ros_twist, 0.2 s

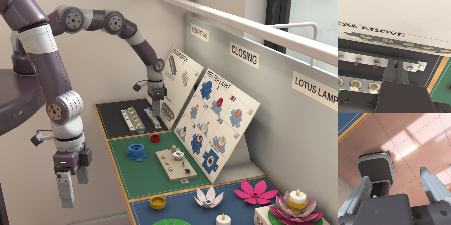R 367 -279 160, 1 0 -100, 0 -100 0, 94. L 439 510 43, -1 0 -100, 41 -91 0, 4. Base. Camera 705 -1041 700, -12 91 -39, 99 13 -2

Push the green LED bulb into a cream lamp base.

right_twist: {linear: {x: 0.000, y: 0.000, z: 0.000}, angular: {x: 0.00, y: 0.00, z: 0.00}}
right_gripper: {position: 0.094}
left_twist: {linear: {x: 0.001, y: -0.001, z: 0.019}, angular: {x: 0.00, y: 0.00, z: 0.00}}
left_gripper: {position: 0.000}
cmd_vel: {linear: {x: 0.000, y: 0.000}, angular: {z: 0.00}}
